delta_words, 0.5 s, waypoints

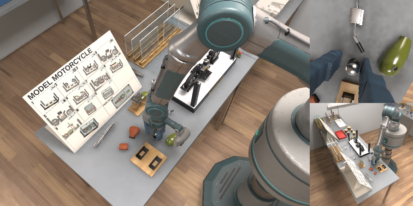R -2 927 452, 1 100 1, 79 0 -62, 38. Base. Camera 1706, -2 83 55, 100 2 0

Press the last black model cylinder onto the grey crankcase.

R left 3 down 4 away 2 tipaway 0 B500500500
